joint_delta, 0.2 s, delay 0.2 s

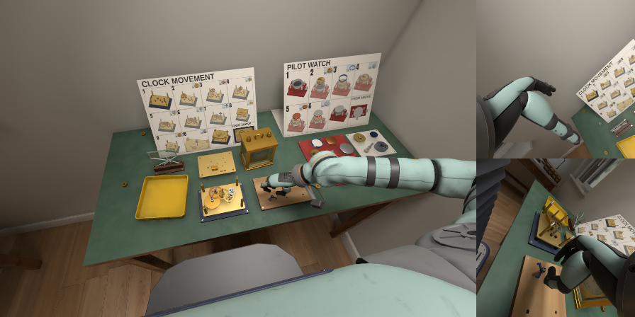R joints 28 71 -62 123 68 -35 4, 319 -186 76, 3 6 -100, 45 89 7, 7, tips 15 26 90, 15 53 92, 5 37 62. L joints 111 62 -69 82 121 -107 79, 536 193 565, 0 0 -100, -100 0 0, 81, tips 13 10 103, 18 -89 104, 3 -90 105. Torso joints 380. Base. Head -12 53. Camera 74 -16 652, 57 -12 -81, -21 -98 0

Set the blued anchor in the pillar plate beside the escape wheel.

R491477482460496526458499t500500500i500500499m500499500 B500500500
